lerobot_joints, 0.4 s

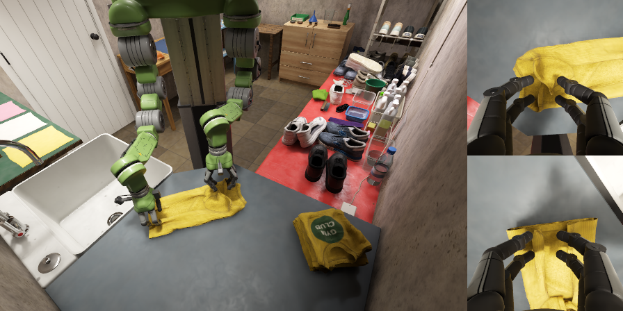R joints -1 -6 61 49 132 132 -55, 529 -190 899, 0 0 -100, -99 -13 0, 37, tips 19 -27 147, 18 26 147, -18 27 147, -18 -26 147. L joints -21 -34 88 57 43 -129 157, 461 70 962, 16 0 -99, 2 -100 0, 36, tips 18 26 146, 18 -26 146, -18 -26 147, -18 26 147. Torso joints 755. Base. Camera 998 98 1621, -72 3 -69, 8 100 -5
{"right_j1.pos": -0.8, "right_j2.pos": -5.6, "right_j3.pos": 61.1, "right_j4.pos": 49.5, "right_j5.pos": 131.8, "right_j6.pos": 132.2, "right_j7.pos": -54.8, "right_grip.pos": 30, "right_thumb_x.pos": 18.7, "right_thumb_y.pos": -26.7, "right_thumb_z.pos": 146.8, "right_index_x.pos": 18.4, "right_index_y.pos": 26.5, "right_index_z.pos": 147.0, "right_middle_x.pos": -18.4, "right_middle_y.pos": 26.5, "right_middle_z.pos": 146.9, "right_ring_x.pos": -18.4, "right_ring_y.pos": -26.4, "right_ring_z.pos": 146.7, "left_j1.pos": -20.7, "left_j2.pos": -33.6, "left_j3.pos": 88.0, "left_j4.pos": 57.1, "left_j5.pos": 42.8, "left_j6.pos": -129.0, "left_j7.pos": 157.4, "left_grip.pos": 28, "left_thumb_x.pos": 18.4, "left_thumb_y.pos": 26.2, "left_thumb_z.pos": 146.3, "left_index_x.pos": 18.4, "left_index_y.pos": -25.8, "left_index_z.pos": 146.2, "left_middle_x.pos": -18.4, "left_middle_y.pos": -25.5, "left_middle_z.pos": 146.7, "left_ring_x.pos": -18.4, "left_ring_y.pos": 25.6, "left_ring_z.pos": 146.6, "t1.pos": 754.8, "forward.pos": 0.0, "left.pos": 0.0, "turn_left.pos": 0.0}

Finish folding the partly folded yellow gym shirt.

{"right_j1.pos": -2.8, "right_j2.pos": -8.6, "right_j3.pos": 65.7, "right_j4.pos": 54.7, "right_j5.pos": 121.8, "right_j6.pos": 145.6, "right_j7.pos": -55.9, "right_grip.pos": 33, "right_thumb_x.pos": 18.7, "right_thumb_y.pos": -29.2, "right_thumb_z.pos": 146.9, "right_index_x.pos": 18.4, "right_index_y.pos": 28.9, "right_index_z.pos": 147.0, "right_middle_x.pos": -18.4, "right_middle_y.pos": 29.0, "right_middle_z.pos": 146.9, "right_ring_x.pos": -18.4, "right_ring_y.pos": -28.0, "right_ring_z.pos": 146.6, "left_j1.pos": -12.7, "left_j2.pos": -26.7, "left_j3.pos": 88.1, "left_j4.pos": 54.0, "left_j5.pos": 52.7, "left_j6.pos": -140.6, "left_j7.pos": 155.5, "left_grip.pos": 33, "left_thumb_x.pos": 18.4, "left_thumb_y.pos": 28.0, "left_thumb_z.pos": 146.3, "left_index_x.pos": 18.4, "left_index_y.pos": -29.2, "left_index_z.pos": 146.2, "left_middle_x.pos": -18.4, "left_middle_y.pos": -27.8, "left_middle_z.pos": 146.7, "left_ring_x.pos": -18.4, "left_ring_y.pos": 28.0, "left_ring_z.pos": 146.6, "t1.pos": 755.2, "forward.pos": 0.1, "left.pos": 0.0, "turn_left.pos": 0.0}
